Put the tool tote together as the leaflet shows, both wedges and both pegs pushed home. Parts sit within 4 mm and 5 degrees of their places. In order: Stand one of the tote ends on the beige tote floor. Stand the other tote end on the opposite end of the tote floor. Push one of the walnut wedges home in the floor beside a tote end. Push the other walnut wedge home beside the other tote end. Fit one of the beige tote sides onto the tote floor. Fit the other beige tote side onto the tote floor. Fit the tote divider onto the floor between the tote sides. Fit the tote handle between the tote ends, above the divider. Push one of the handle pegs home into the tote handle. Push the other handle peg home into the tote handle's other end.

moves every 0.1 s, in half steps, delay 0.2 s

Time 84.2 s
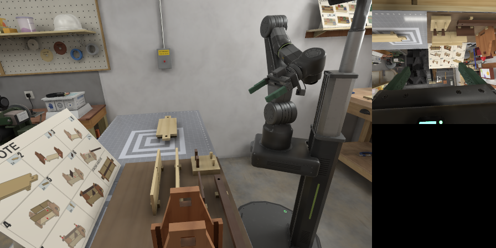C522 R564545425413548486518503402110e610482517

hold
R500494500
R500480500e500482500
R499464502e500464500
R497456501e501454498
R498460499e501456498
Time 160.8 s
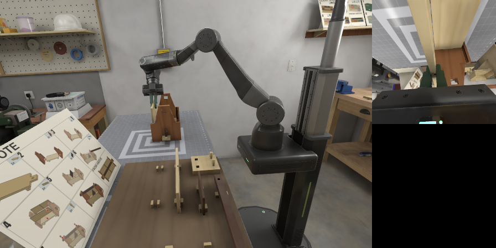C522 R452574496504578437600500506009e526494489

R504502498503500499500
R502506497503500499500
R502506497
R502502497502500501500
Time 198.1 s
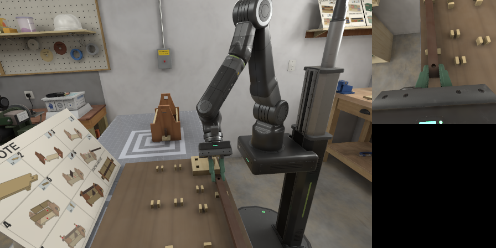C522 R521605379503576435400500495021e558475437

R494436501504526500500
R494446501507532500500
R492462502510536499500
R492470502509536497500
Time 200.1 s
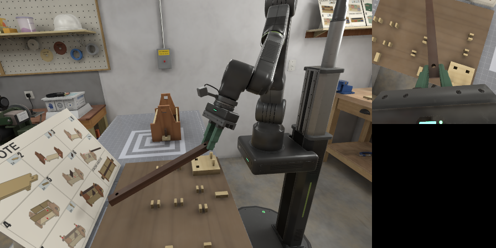C522 R511573381460590483460500592021e585467447

R477490506499538502500
R476492508500536504500
R476494508500536504500
R476496508500538504500
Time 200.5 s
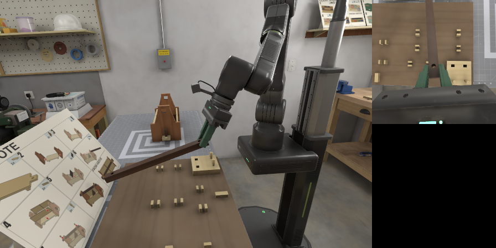C522 R506570382456590497492500600021e582468442

R473496509501538506500
R473498509501536506500
R472500510500536507500
R472500510502536508500
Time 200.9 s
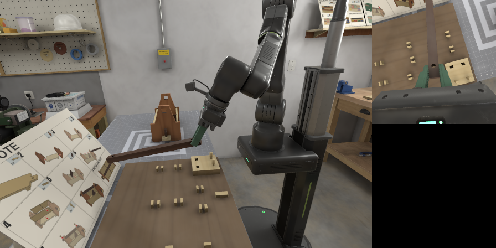C522 R501570384455589508517500599021e579470437

R470500509503536507500
R473500509503536507500
R472500510503538507500
R474500511505538508500
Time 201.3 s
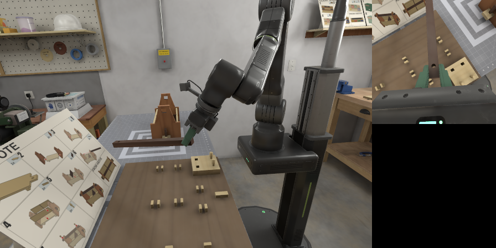C522 R494570385456586523546500589021e573473429

R473500509506536506500
R475500510506536506500
R475500510504536505500
R475500510504536505500
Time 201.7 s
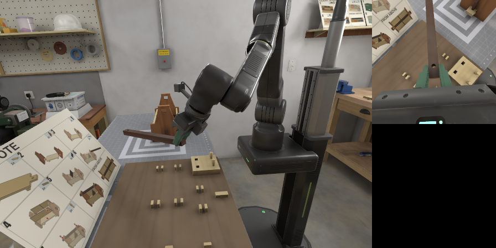C522 R488570387461584538569500572021e566478421

R475500510506536506500
R476500508507536504500
R477500509507536504500
R477500509508536503500
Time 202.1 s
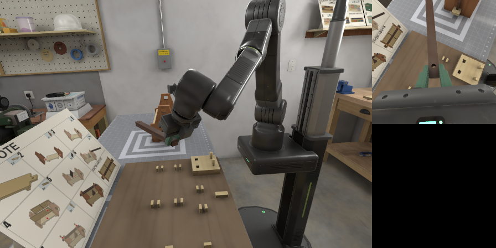C522 R483571388469581549585500553021e560482416

R477498509508536503500
R477498506508538503500
R480500506506536502500
R484500506504526500500
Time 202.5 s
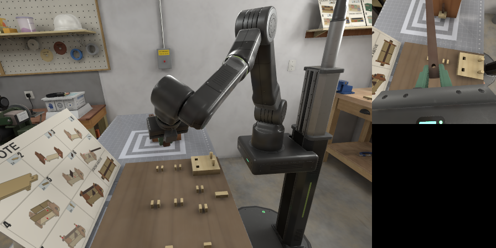C522 R477571390485578561597500524021e549492409

R491498506503518502500
R497498505
hold
hold
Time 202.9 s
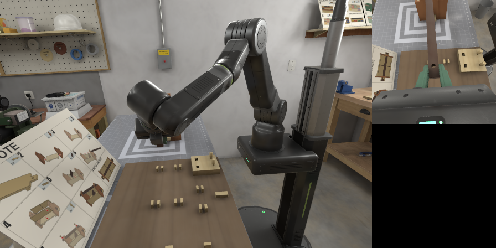C522 R474571391496576565600500506021e544496406

R503498502503500499500
hold
R502498501
hold
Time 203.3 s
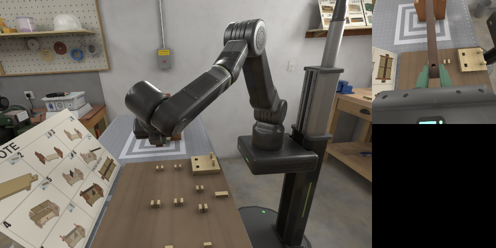C522 R474571391496575566600500506021e544497406

R502498508
R502498511
R502498511
hold
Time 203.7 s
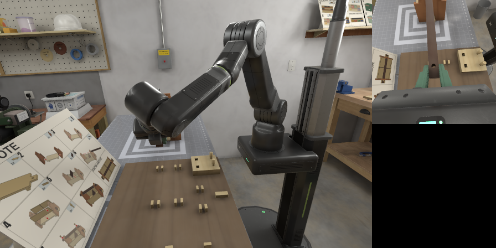C522 R473571392496575566600500506021e544496407

hold
hold
hold
R502496504
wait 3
R502498504
R504500505
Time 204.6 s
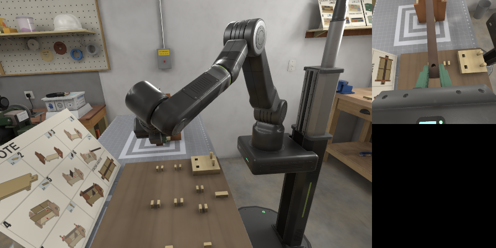C522 R473571392496575566600500506021e544496407

R503498507
hold
R501498506
R503498507
R502498508
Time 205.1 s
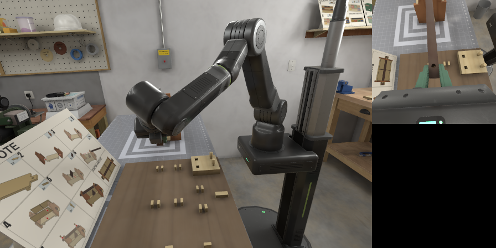C522 R474571393496575566600500506021e544496407

R502496508
R502498508
hold
hold
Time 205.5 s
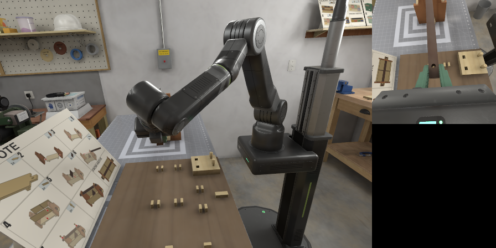C522 R473571394496575566600500506021e544495408

hold
R501498520
R501498543
R498496570
R497496589
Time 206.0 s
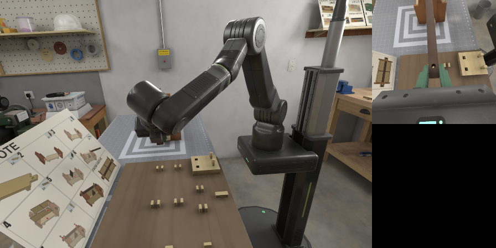C522 R473572396496575566600500506021e544494409

R496498598
R496498598
R496498598
R496498598
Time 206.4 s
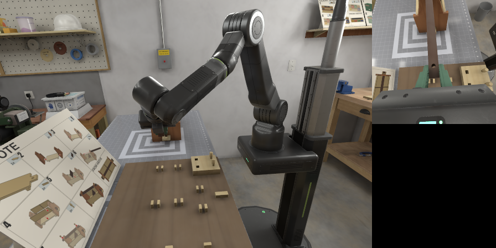C522 R472572413496576565600500506021e545488418

R496498598
R496498598
R496498598
R497498593
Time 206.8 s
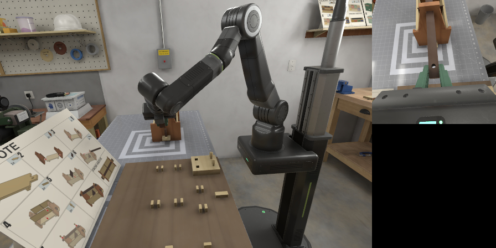C522 R471572433496575566600500506021e546483429

R498498577
R500498555
R502498530
R502498511
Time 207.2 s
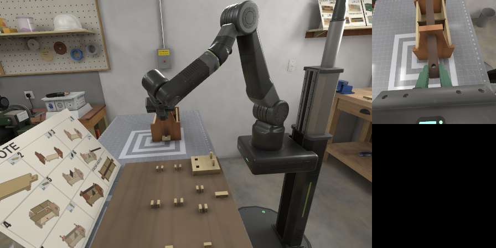C522 R470572454496575566600500506021e547480439

hold
R502498501
hold
hold
hold
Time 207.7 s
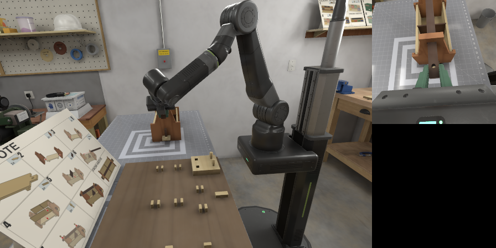C522 R470572456496575566600500506021e547479439

hold
R502498504
R501498506
R501498506
R501498506
R503498507
R503498509
